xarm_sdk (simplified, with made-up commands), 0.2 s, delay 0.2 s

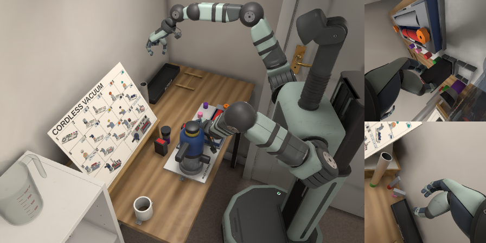R 587 -419 319, -1 -1 -100, 100 0 -1, 40, tips 12 13 104, 20 66 105, 5 65 105, -8 34 55. L 446 -157 93, 82 -25 -51, 42 87 25, 26, tips 13 -21 104, 20 -60 105, 5 -58 105, -9 -37 47. Base. Camera 489 776 1092, -1 -70 -71, -100 1 0
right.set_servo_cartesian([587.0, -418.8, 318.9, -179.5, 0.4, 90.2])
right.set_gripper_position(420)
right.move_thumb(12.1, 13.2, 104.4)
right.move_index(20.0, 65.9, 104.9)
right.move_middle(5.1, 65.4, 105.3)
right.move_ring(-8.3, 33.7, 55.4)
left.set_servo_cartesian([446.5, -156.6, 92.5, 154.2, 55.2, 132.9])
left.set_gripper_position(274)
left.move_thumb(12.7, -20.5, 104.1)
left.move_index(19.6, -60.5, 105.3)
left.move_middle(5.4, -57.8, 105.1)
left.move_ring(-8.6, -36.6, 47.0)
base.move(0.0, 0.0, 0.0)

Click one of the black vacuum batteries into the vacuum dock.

right.set_servo_cartesian([586.6, -419.0, 319.0, -179.5, 0.4, 90.2])
right.set_gripper_position(415)
right.move_thumb(11.5, 12.6, 104.2)
right.move_index(19.9, 65.8, 104.7)
right.move_middle(5.9, 66.0, 105.6)
right.move_ring(-8.3, 33.8, 55.0)
left.set_servo_cartesian([445.8, -157.1, 81.0, 154.2, 55.3, 132.9])
left.set_gripper_position(121)
left.move_thumb(13.7, -38.5, 99.1)
left.move_index(18.7, -50.1, 102.5)
left.move_middle(4.5, -48.9, 101.7)
left.move_ring(-8.6, -36.7, 47.0)
